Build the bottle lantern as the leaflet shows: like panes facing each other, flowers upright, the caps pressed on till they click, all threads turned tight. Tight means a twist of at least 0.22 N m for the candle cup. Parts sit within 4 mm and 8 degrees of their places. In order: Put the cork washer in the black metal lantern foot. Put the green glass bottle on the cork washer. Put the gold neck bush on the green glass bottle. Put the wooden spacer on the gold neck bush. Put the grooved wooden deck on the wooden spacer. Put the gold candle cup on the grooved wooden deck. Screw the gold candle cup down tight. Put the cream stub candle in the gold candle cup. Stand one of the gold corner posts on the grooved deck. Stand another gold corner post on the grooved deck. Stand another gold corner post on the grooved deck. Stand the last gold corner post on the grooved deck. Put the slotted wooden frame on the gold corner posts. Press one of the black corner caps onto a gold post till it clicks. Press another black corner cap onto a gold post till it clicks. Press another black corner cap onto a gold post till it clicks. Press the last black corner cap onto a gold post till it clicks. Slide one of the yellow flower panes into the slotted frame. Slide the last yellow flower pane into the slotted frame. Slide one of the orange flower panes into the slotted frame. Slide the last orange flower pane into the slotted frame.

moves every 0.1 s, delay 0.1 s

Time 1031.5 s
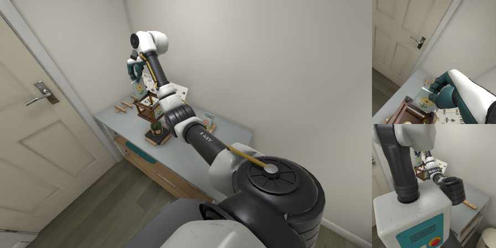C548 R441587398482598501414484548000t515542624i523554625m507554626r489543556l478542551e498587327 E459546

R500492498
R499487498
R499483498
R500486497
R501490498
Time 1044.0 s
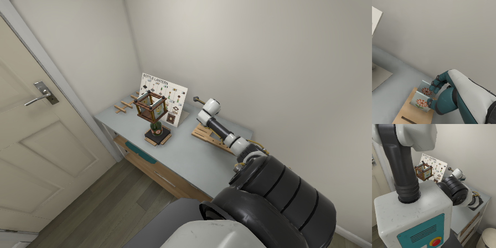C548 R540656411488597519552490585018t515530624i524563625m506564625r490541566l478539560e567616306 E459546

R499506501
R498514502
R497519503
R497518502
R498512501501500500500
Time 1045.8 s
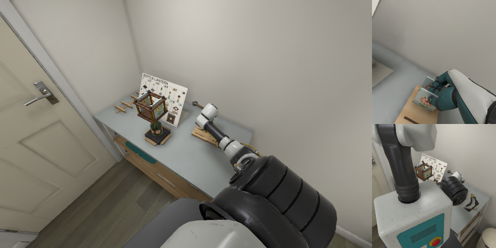C548 R539665412488597520552489585003t515538625i524557625m506556626r490541566l478539560e561619305 E459546

Rt500503499i500499500m500498499
Rt502523490i498491496m499491494r500500499l501500498
Rt506541477i495483491m498482488r500500497
Rt509550464i494475486m498475483l501501497
Rt509548466i496474486m498475483r500500497
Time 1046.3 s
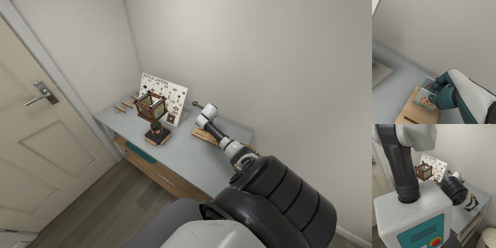C548 R539665412488597520552489585000t515541624i521555625m506554626r490541565l479539558e561619305 E459546

R500491499i500474485r500500497l501501497
R500480499i496475485
R494468500t507547466i495475486r500500497l500500498
R484460501500500499500l500500498
R472455503499500499500r500501497l500500498
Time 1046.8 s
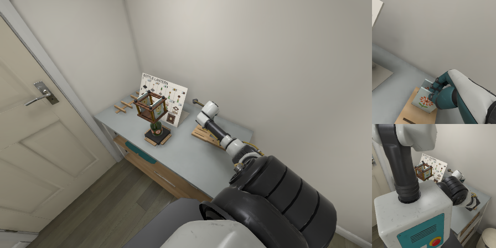C548 R539659412488597520552489585000t516542624i523554625m506554625r490541560l479540555e563618306 E459546

R464454504
R460455505499500499500m498475482r500501498l500501498
R460455505499500498500
R459454505
R460454505499500498500r500501499l500501499
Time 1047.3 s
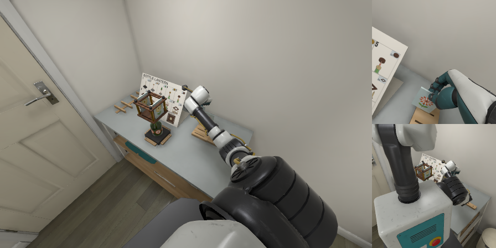C548 R523639415490598518552489585000t516542624i523554625m506554625r490542557l478541552e548617313 E459546

R460454504
R461455504499500499500
R460455504499499499500
R460455504t506546467r500501499
R459455503500500498500
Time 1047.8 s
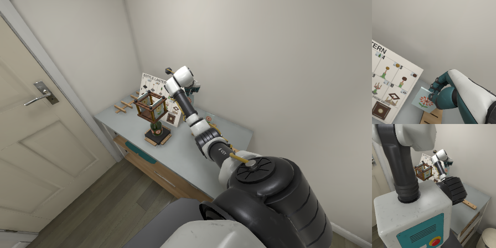C548 R505618417492598517552490585000t516542624i523554625m506554625r490542556l478542551e524609321 E459546

R459455502500500498500
R458456501499500498500
R459456500
R457457497499500499500
R456459494
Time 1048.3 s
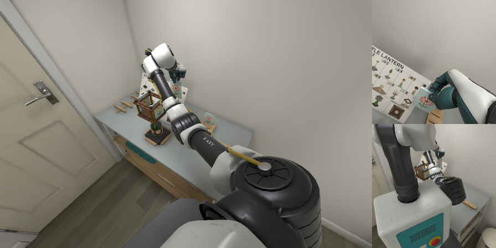C548 R485597419495599515551490585000t516542624i523554625m506554625r490543556l478542551e501593325 E459546

R454463489499500498500
R453468484
R457477478499500498500
R465489473
R477499475
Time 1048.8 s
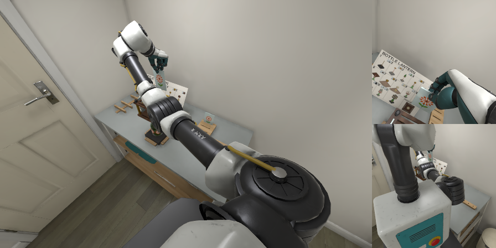C548 R464582413497599514551490585000t516542624i523554625m506554625r490543556l478542551e485575323 E459546

R489502484500499500500
R497500493
Rt505546468i495476487
hold
hold
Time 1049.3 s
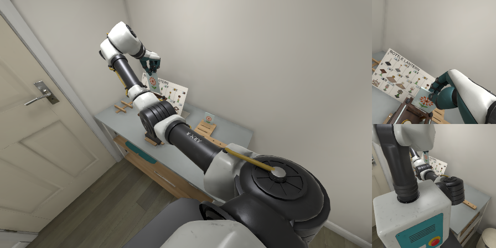C548 R458582407498599513550490586000t516542624i523554625m506554625r490543556l478542551e482577319 E459546

hold
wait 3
R501498497
hold
hold
hold
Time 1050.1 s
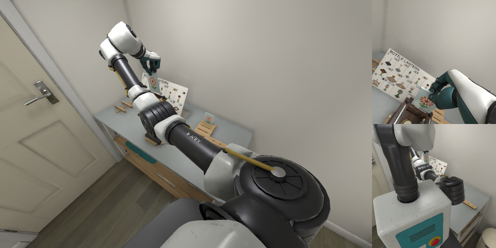C548 R458582407498599513550490586000t516542624i523554625m506554625r490543556l478542551e482578319 E459546

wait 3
Rt504546468i495476486
hold
hold
R500500498501500498500
R500503497503499496500
R500506496505498495500
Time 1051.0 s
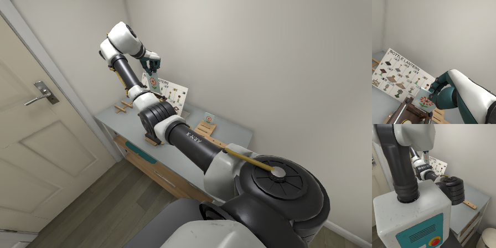C548 R458582407498599513550490586000t515542624i524554625m506554625r490543556l478542551e482578319 E459546

R500506496505497496500
R500504496
R500502497502499499500
R500502498
R500503498
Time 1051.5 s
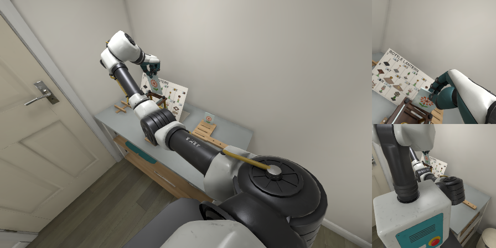C548 R458585406503598519547482587000t515542624i524554625m506554625r490543556l478542551e482584317 E459546

R500503499
R500502498
R499503499
R499503498
hold
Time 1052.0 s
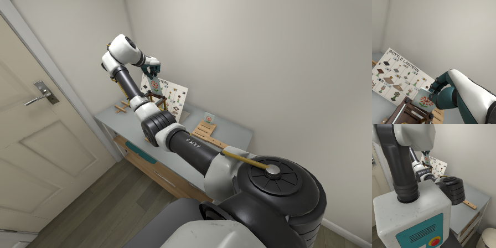C548 R458587406503598520547481586000t515542624i524554625m506554625r490543556l478542551e482585316 E459546

R499503499
hold
Ri494477488m498474482
hold
R499500499
R499495499
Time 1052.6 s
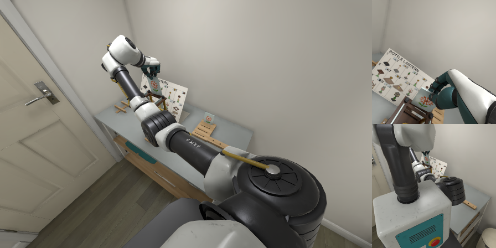C548 R458587407503598520547481586000t515542624i524554625m506554625r490543556l478542551e482585317 E459546

R499490498
R500485498
R500483497
R501487497
R500492498
